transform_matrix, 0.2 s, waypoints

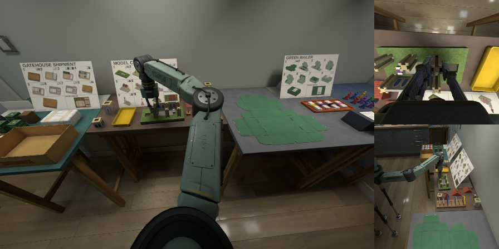R 837 128 923, -1 0 -100, -6 100 0, 21. Base. Head -5 43. Camera 239 -7 1347, 73 -6 -68, -9 -100 0
matrix: -0.998 -0.057 -0.007 0.837 -0.057 0.998 -0.004 0.128 0.008 -0.003 -1.000 0.923; gripper: 0.021
base: 0.000 0.000 0.000
head: -0.089 0.746

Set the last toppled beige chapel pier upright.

matrix: -0.998 -0.058 0.000 0.837 -0.058 0.998 -0.003 0.128 0.000 -0.003 -1.000 0.915; gripper: 0.000
